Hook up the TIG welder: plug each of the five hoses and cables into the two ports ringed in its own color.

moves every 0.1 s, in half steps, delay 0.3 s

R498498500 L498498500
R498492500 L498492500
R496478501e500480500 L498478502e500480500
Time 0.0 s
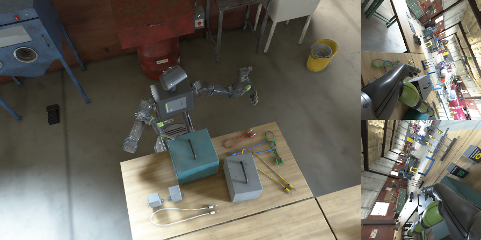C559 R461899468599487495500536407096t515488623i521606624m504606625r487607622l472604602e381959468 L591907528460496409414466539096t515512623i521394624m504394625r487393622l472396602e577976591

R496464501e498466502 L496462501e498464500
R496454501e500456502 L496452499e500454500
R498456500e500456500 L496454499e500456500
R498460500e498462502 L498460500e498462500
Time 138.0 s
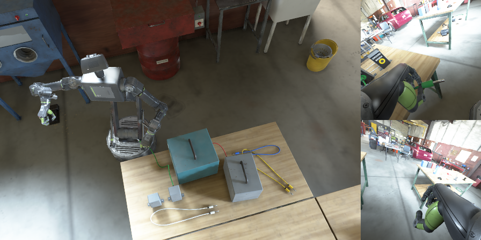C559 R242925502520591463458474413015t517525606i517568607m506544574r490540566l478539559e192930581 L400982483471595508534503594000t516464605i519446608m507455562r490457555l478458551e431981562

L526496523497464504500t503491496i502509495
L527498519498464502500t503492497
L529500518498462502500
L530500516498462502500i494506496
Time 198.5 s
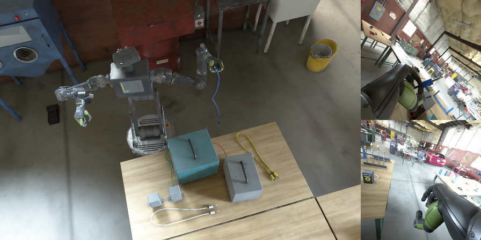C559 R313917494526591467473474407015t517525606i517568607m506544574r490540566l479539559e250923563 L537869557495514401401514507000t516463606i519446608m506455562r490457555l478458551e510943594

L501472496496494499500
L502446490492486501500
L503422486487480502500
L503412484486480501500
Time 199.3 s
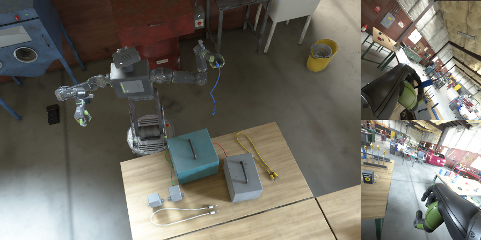C559 R313917494526591467473474407015t517525606i517568607m506544574r490540566l479539559e250923563 L539851554510504401401513491000t516463606i519446608m506455562r490457555l478458551e513932596

L506414477486478501500
L513422464486478501500
L517432450488480500500
L526454436492488499500
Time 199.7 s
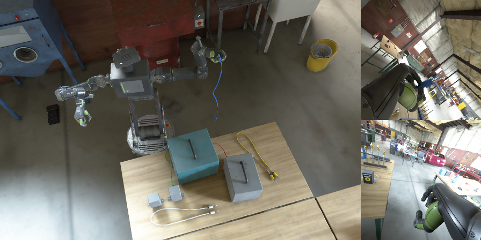C559 R313917494526591467473474407015t517525606i517568607m506544574r490540566l479539559e250923563 L542832549526493404404510473000t516463606i519446608m506455562r490457555l478458551e515917598

L532474427496496497500
L537488421501500496500
L537494421e494472477
L535498421501500496500
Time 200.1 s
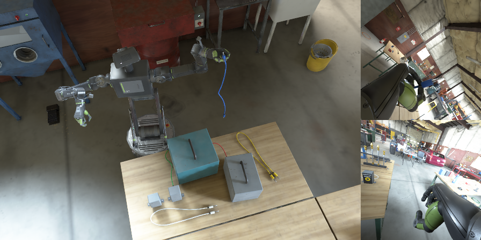C559 R313917494526591467473474407015t517525606i517568607m506544574r490540566l479539559e250923563 L547820538537486408408508462000t516463606i519446608m506455562r490457555l478458551e514902599

L533498421
L535496421500500498500
L535496421501500496500
L535496423
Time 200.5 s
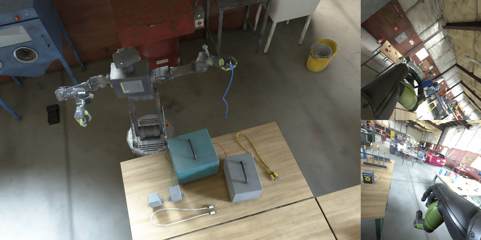C559 R313917494526591467473474407015t517525606i517568607m506544574r490540566l479539559e250923563 L556819520536486408408510462000t516463606i519446608m506455562r490457555l478458551e512895594

L535498423500500498500
L535504423502500498500
L534512425503500496500
L533530433
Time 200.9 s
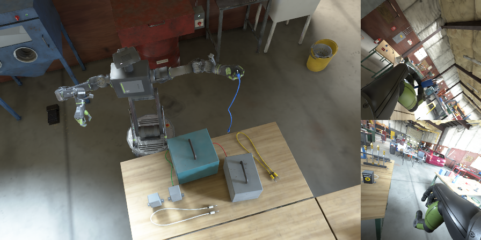C559 R313917494526591467473474407015t517525606i517568607m506544574r490540566l479539559e250923563 L564818502536486408408512462000t516463606i519446608m506455562r490457555l478458551e509886587

L530548447
L525554464
L516548481
L510536492
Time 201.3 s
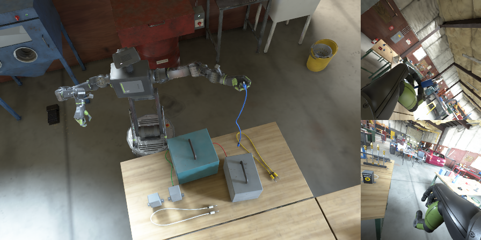C559 R313917494526591467473474407015t517525606i517568607m506544574r490540566l479539559e250923563 L572824485536486408408514463000t516463606i519446608m506455562r490457555l478458551e504880575

L503526496
L498512498
hold
hold
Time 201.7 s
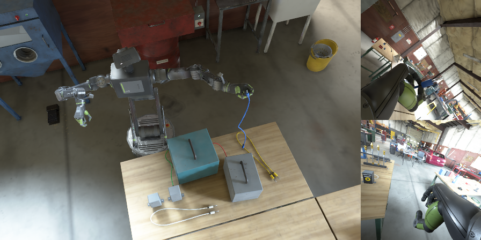C559 R313917494526591467473474407015t517525606i517568607m506544574r490540566l479539559e250923563 L576834480536486408408514462000t516463606i519446608m506455562r490457555l478458551e505884572

hold
hold
hold
L499496506
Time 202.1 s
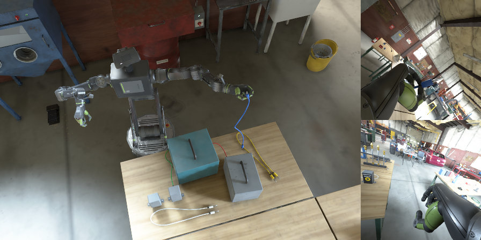C559 R313917494526591467473474407015t517525606i517568607m506544574r490540566l479539559e250923563 L576835480536486408408514462000t516463606i519446608m506455562r490457555l478458551e505885572

L499496508
L497496506
hold
hold
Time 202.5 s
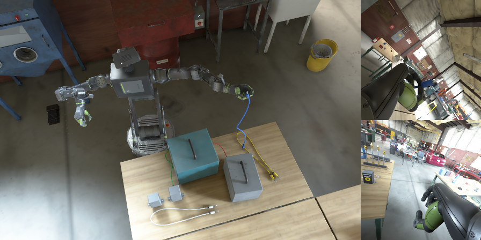C559 R313917494526591467473474407015t517525606i517568607m506544574r490540566l479539559e250923563 L576835480536486408408514462000t516463606i519446608m506455562r490457555l478458551e505885572

hold
hold
hold
hold
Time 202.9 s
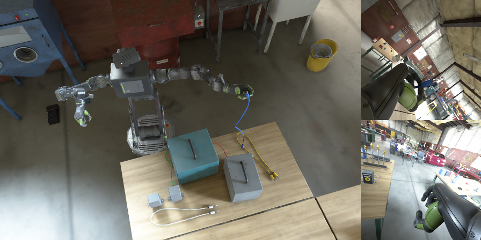C559 R313917494526591467473474407015t517525606i517568607m506544574r490540566l479539559e250923563 L576835480536486408408514462000t516463606i519446608m506455562r490457555l478458551e506885573

hold
hold
hold
hold
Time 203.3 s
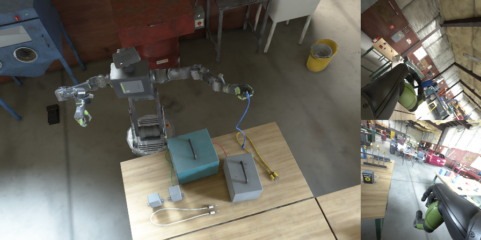C559 R313917494526591467473474407015t517525606i517568607m506544574r490540566l479539559e250923563 L576835480536486408408514462000t516463606i519446608m506455562r490457555l478458551e505885572

hold
hold
hold
hold
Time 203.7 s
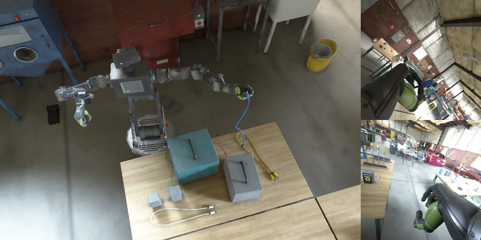C559 R313917494526591467473474407015t517525606i517568607m506544574r490540566l479539559e250923563 L576835480536486408408514462000t516463606i519446608m506455562r490457555l478458551e505885572

hold
hold
hold
hold
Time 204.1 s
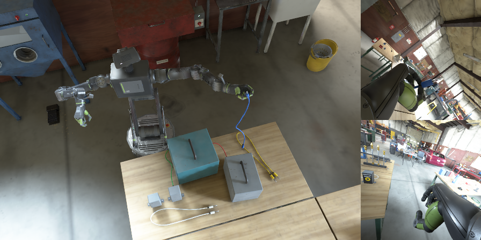C559 R313917494526591467473474407015t517525606i517568607m506544574r490540566l479539559e250923563 L576835480536486408408514462000t516463606i519446608m506455562r490457555l478458551e505885572

hold
B499498500
B497487500
B493472500
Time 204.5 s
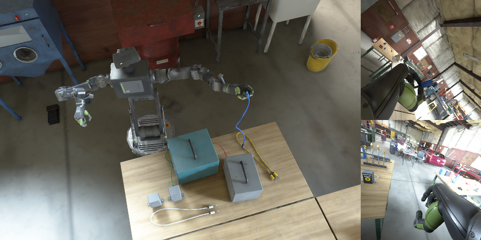C559 R313917494526591467473474407015t517525606i517568607m506544574r490540566l479539559e250923563 L576835480536486408408514462000t516463606i519446608m506455562r490457555l478458551e505885572

B490461501
B488458501
Lt503485491i503515490 B490464500
Lt503489494i502511493 B494479500
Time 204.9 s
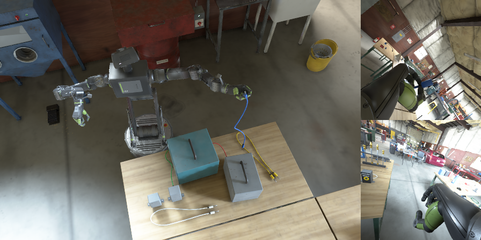C559 R308917495525591467474474407015t517525606i517568607m506544574r490540566l479539559e244923565 L571836481536487408408513462000t516463606i519446608m506455562r490457555l478458551e500885574

Lt503490495i502510494
Lt503488494i502511493
Lt503486493i502513492
Lt503484491i503514490
